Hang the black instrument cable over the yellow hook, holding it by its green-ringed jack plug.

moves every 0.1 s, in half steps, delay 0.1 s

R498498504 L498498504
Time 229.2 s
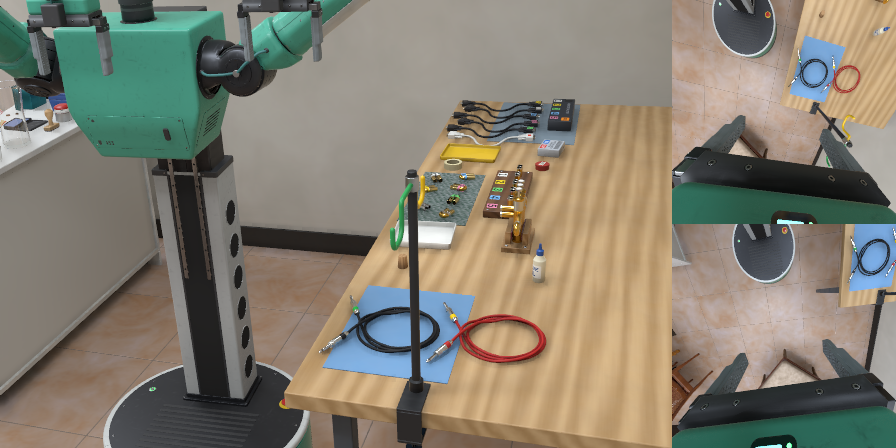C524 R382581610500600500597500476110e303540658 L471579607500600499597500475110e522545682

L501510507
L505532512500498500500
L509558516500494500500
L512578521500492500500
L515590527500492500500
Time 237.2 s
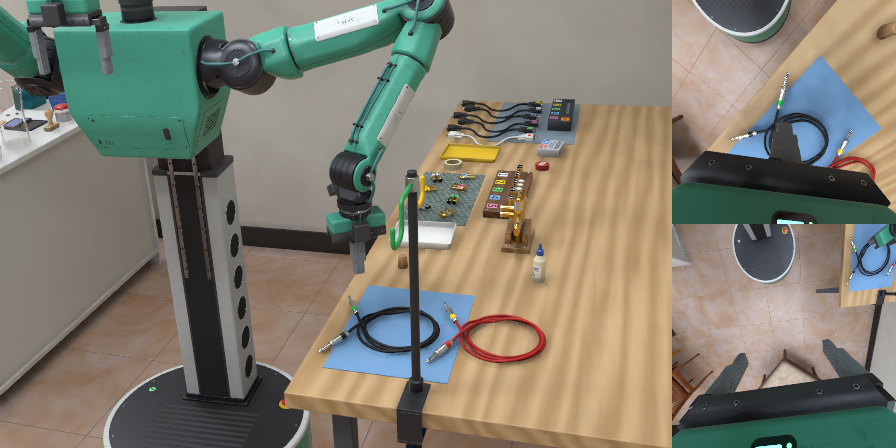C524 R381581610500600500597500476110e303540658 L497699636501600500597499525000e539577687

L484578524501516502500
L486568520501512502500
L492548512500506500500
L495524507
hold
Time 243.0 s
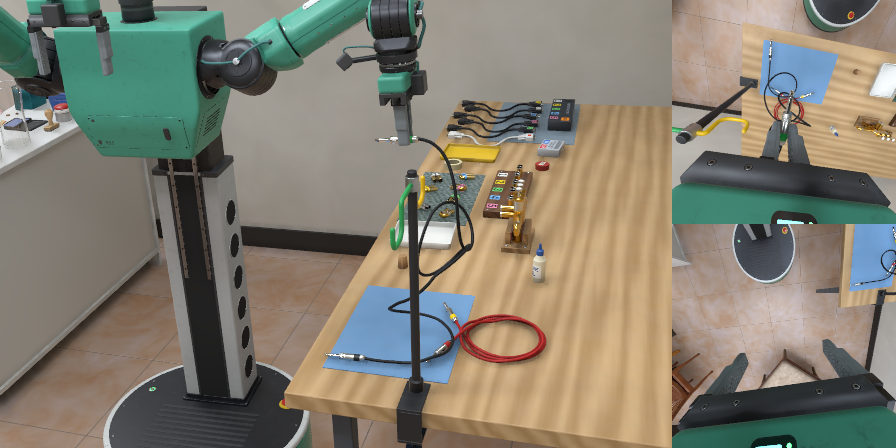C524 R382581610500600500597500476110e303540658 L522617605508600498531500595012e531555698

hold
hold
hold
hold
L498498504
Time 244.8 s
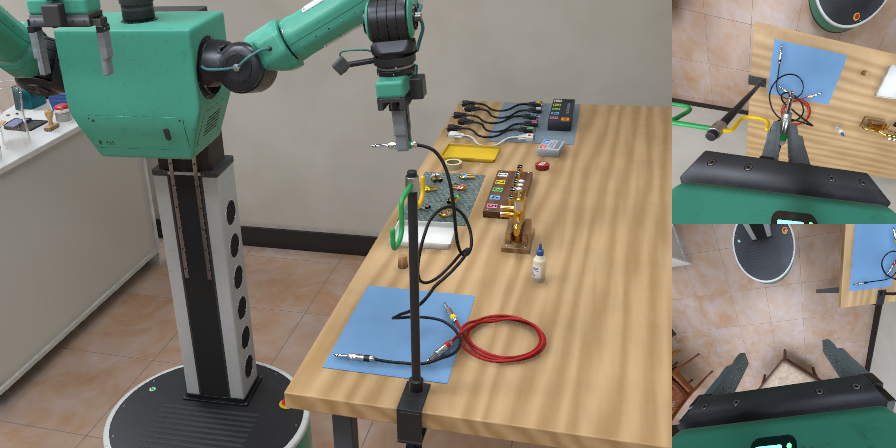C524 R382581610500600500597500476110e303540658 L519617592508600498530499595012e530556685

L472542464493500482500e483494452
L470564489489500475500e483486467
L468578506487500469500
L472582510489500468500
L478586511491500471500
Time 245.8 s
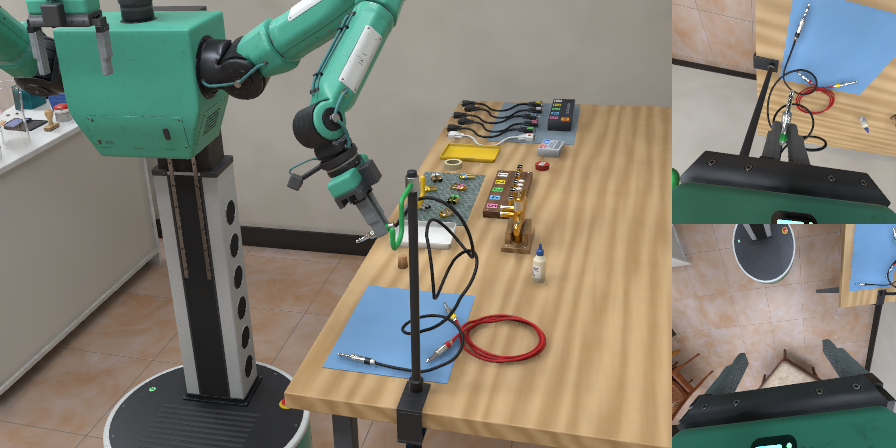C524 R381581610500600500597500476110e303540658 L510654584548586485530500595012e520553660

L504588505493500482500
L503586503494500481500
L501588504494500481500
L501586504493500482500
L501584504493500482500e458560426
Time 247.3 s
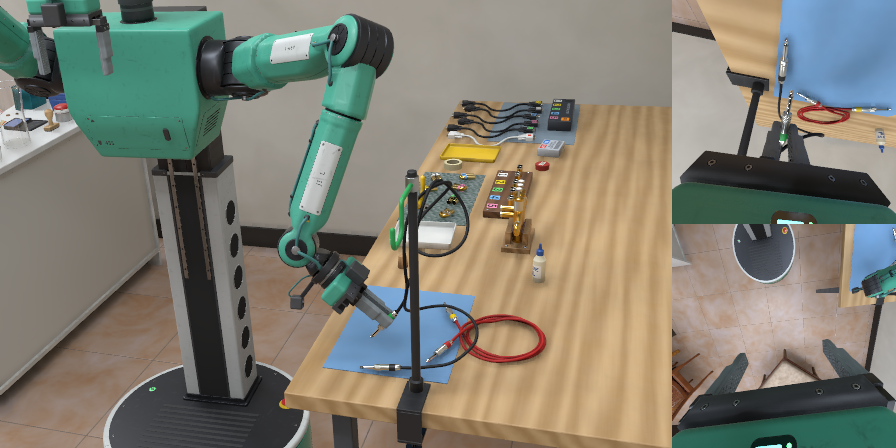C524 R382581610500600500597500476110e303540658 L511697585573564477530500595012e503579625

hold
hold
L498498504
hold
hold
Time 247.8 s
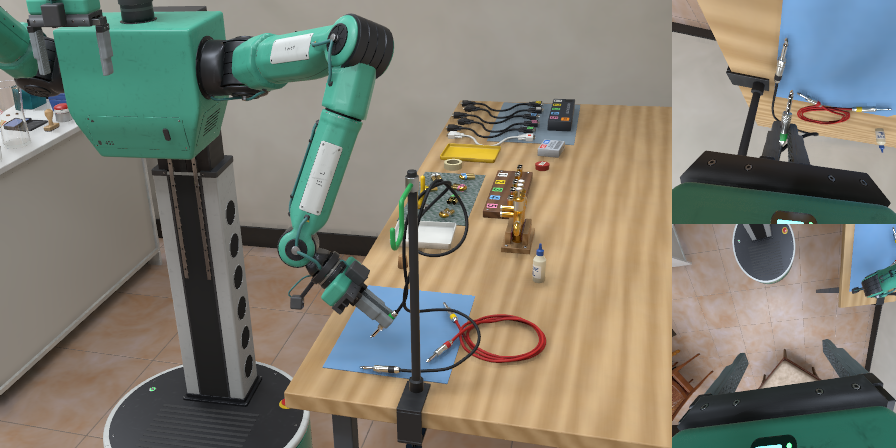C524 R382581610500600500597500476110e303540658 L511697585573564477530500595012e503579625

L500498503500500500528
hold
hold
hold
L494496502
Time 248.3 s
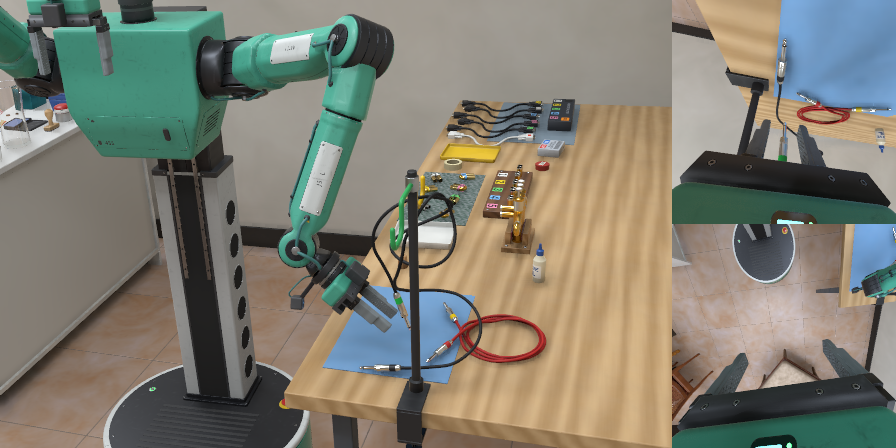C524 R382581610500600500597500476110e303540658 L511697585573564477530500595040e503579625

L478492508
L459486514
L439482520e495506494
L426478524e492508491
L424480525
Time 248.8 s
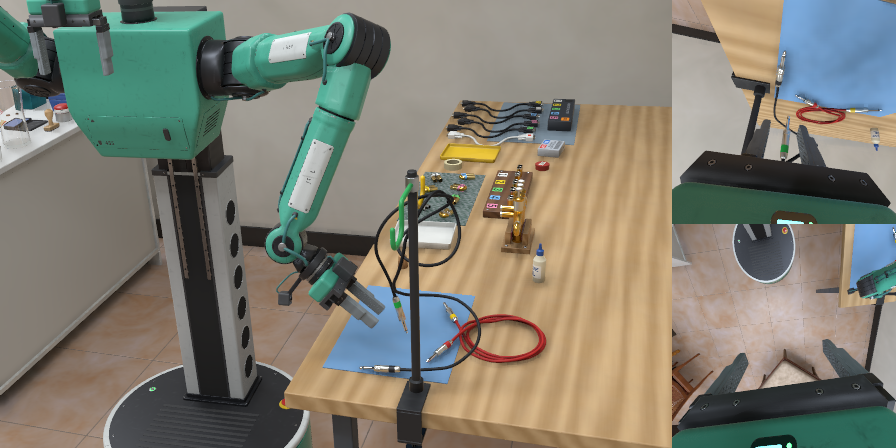C524 R382581610500600500597500476110e303540658 L503695587573564477530500595040e502579624

L429482521
L445486518
L462488511
L482492507
hold
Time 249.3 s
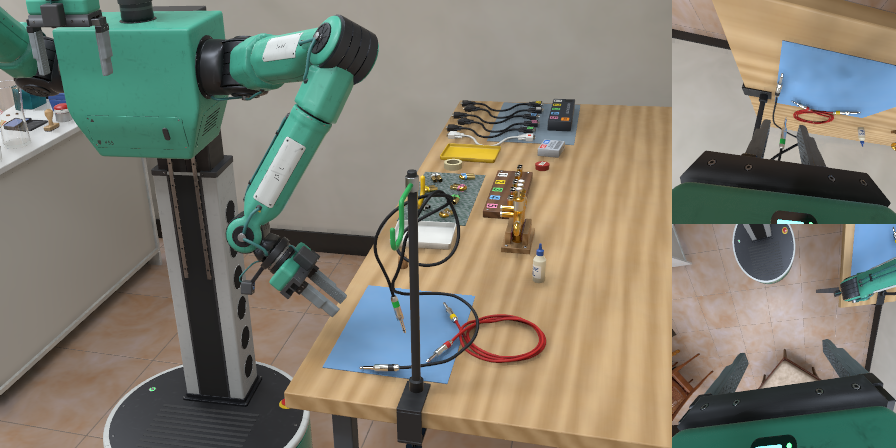C524 R381581610500600500597500476110e303540658 L487691592573564477530500595040e496579620

L500498503
hold
hold
hold
hold
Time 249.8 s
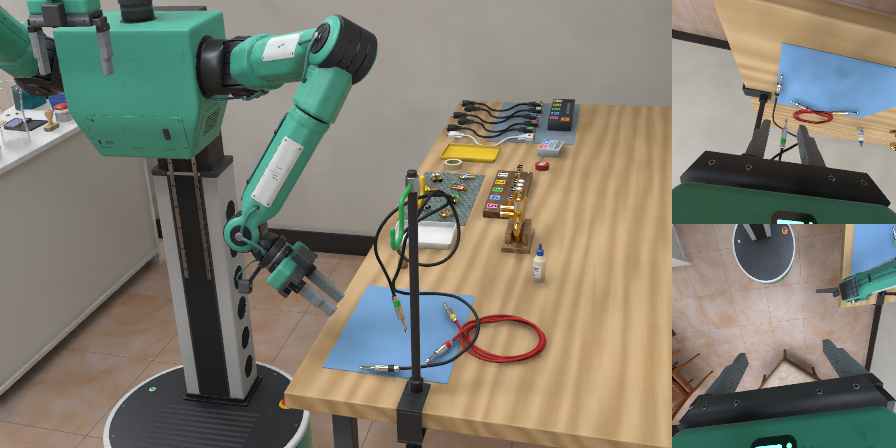C524 R382581610500600500597500476110e303540658 L487691592573564477530500595040e496579620

hold
hold
hold
hold
hold
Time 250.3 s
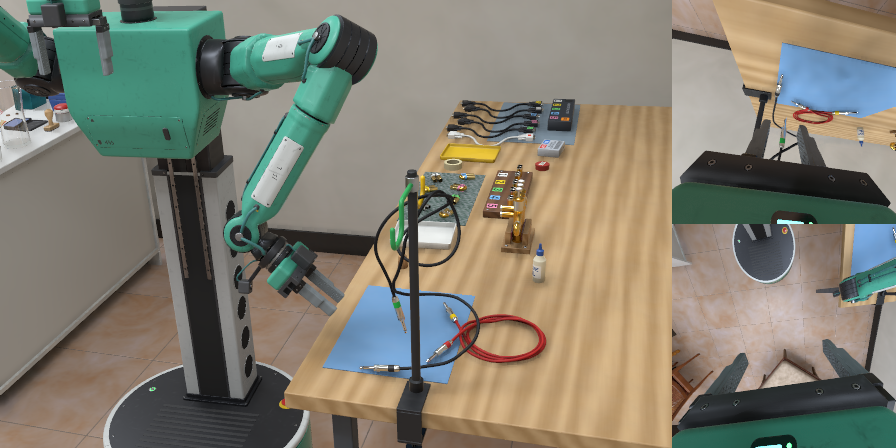C524 R382581610500600500597500476110e303540658 L487691592573564477530500595040e496579620

hold
hold
hold
hold
hold
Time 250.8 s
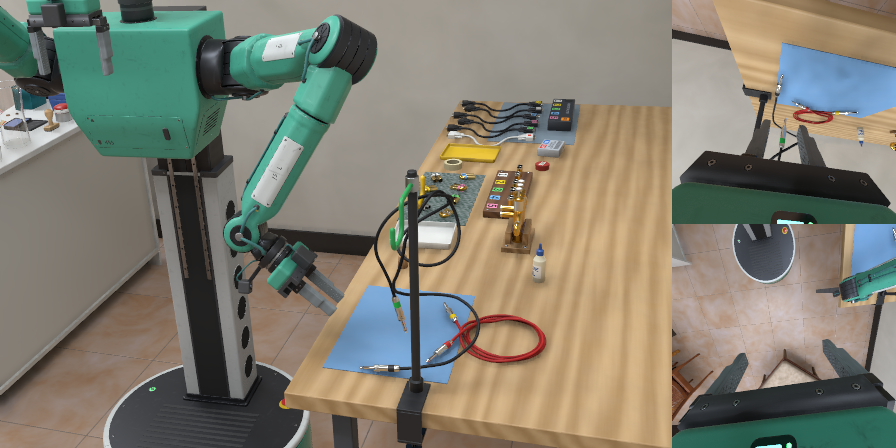C524 R382581610500600500597500476110e303540658 L487691592573564477530500595040e496579620

hold
hold
hold
hold
hold
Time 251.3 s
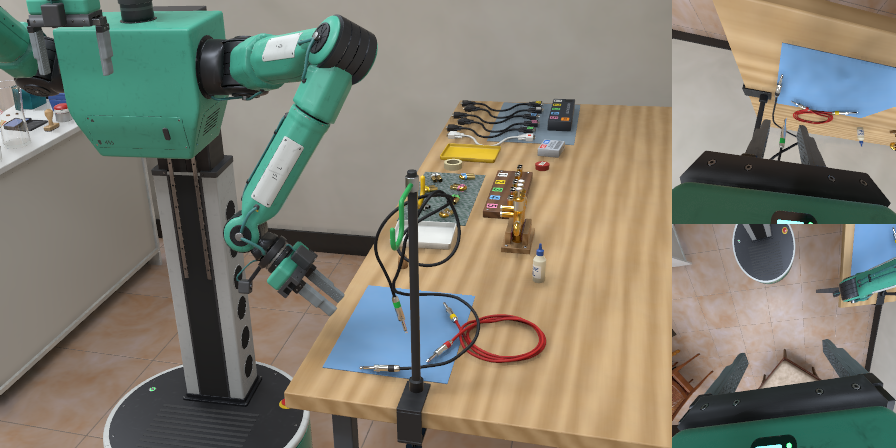C524 R382581610500600500597500476110e303540658 L487691592573564477530500595040e496579620

done
